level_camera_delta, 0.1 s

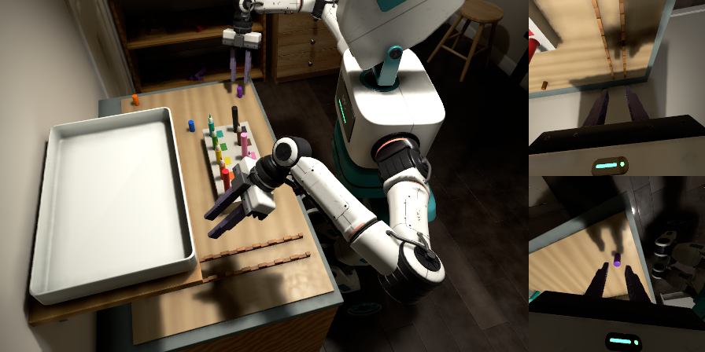R -88 844 1166, -9 94 -33, 97 0 -25, 39. L -113 727 458, -66 73 -18, 26 0 -96, 39. Base. Camera 929, 0 77 64, 100 0 0

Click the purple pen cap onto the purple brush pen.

R499510498 L500500500
